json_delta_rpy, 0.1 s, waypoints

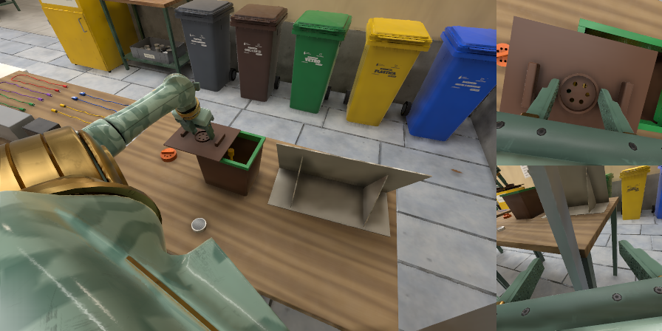R 305 -256 92, 60 79 -15, 80 -60 2, 110. L 382 635 227, 31 15 -94, 43 -90 0, 57. Base. Head 48 47. Camera 77 60 739, 46 51 -73, 75 -66 0

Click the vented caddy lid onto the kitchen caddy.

{"right": {"position": {"x": -0.3, "y": 0.5, "z": 0.3}}, "left": {"position": {"x": 58.8, "y": -52.0, "z": -3.2}, "grip": 0.43}, "base": {"forward": 0.0, "left": -0.1, "turn_left": 0.0}, "head": {"pan": -0.5, "tilt": 0.2}}
